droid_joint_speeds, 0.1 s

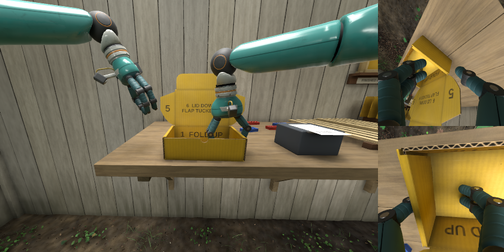R joints 102 40 -72 78 80 -93 -32, 574 -101 25, 4 -13 -99, -2 99 -13, 62, tips 0 -40 146, 12 38 146, -12 40 147. L joints 91 62 -49 85 102 -85 -96, 576 156 135, 4 -43 -90, 77 59 -25, 49, tips 0 33 146, 12 -32 146, -12 -33 147. Torso joints 413. Base. Head 3 14. Camera 192 5 174, 97 5 -24, 5 -100 0

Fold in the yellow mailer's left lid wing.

[0.03, 0.02, 0.01, 0.03, 0.01, -0.02, 0.01, 0.42, 0.000, 0.000, 0.000, 0.000, 0.000, 0.000, 0.000, 0.000, 0.000, -0.10, -0.25, 0.25, -0.98, 0.37, -0.02, -2.17, 0.55, 0.000, 0.000, 0.000, 0.000, 0.000, 0.000, 0.000, 0.000, 0.000, -0.008, 0.000, 0.000, 0.00, 0.00, 0.00]
